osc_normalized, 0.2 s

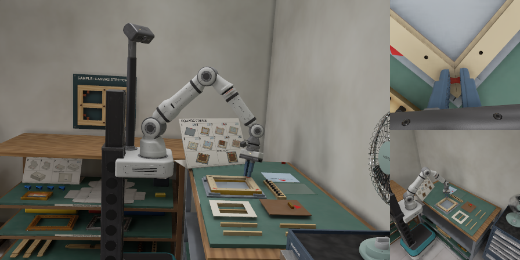R 538 -217 63, -17 -16 -97, -68 73 0, 13. Base. Camera 60 -1975 567, 11 98 -16, 99 -10 5

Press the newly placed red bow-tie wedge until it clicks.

[0.001, 0.001, -0.026, 0.000, 0.000, 0.000, 0.77, 0.000, 0.000, 0.000]
